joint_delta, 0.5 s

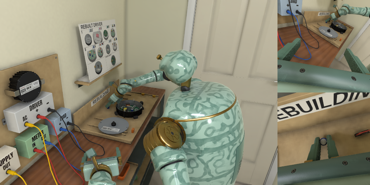R joints 108 39 -105 91 -134 57 38, 698 -193 36, 61 13 -78, 21 -98 0, 16. L joints -40 34 61 144 -69 66 -71, 329 301 147, 63 -75 -19, -75 -65 10, 110. Torso joints 200. Base. Camera -96 767 677, 46 -79 -40, -86 -51 3

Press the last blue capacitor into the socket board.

R569573508600541555441491 B500500500
